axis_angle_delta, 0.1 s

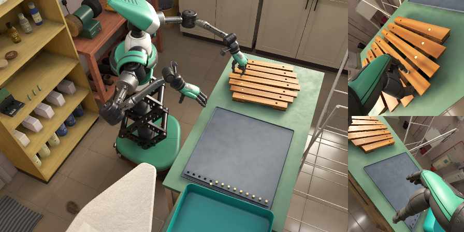R 346 -398 271, 0 0 -100, 100 0 0, 96, tips 15 -12 123, 21 106 124, 4 106 125, -12 107 122, -28 104 102. L 620 40 61, -8 5 -100, -82 56 9, 24, tips 15 -19 125, 15 -74 126, 7 -44 74, -10 -40 66, -21 -39 60. Base. Camera 380 -1454 1449, -8 63 -77, 100 5 -6

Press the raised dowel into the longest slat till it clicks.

right position: 0.0 0.0 0.0; thumb: 0.0 0.0 0.0; index: 0.0 0.0 0.0; middle: 0.0 0.0 0.0; ring: 0.0 0.0 0.0; little: 0.0 0.0 0.0
left position: 0.0 0.0 -1.5; rotation: 0.34 0.94 -0.03 0.2; gripper: 2.5; thumb: 0.0 -0.1 0.0; index: 0.0 0.0 0.0; middle: 0.0 0.0 -0.1; little: 0.0 0.0 0.0
base: 0.0 0.0 0.0
